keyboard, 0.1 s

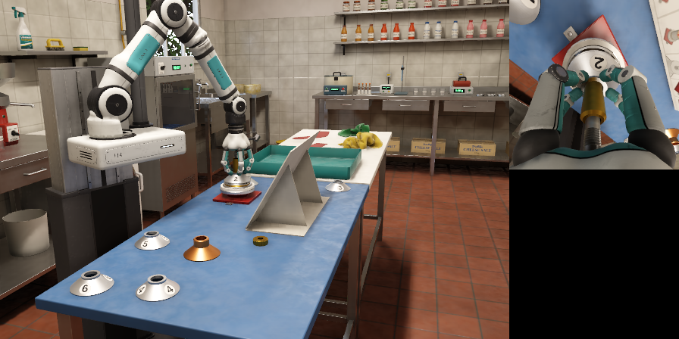R -76 433 1755, 0 100 0, -32 0 -95, 40, tips 0 -27 146, 26 -9 147, 16 23 146, -17 23 146, -27 -9 147. Base. Camera 543, 0 24 97, 100 2 0

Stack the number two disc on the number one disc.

> x14 thumb 0 -1 1 index 3 -1 1 middle 1 2 1 ring -2 2 1 little -2 -1 1
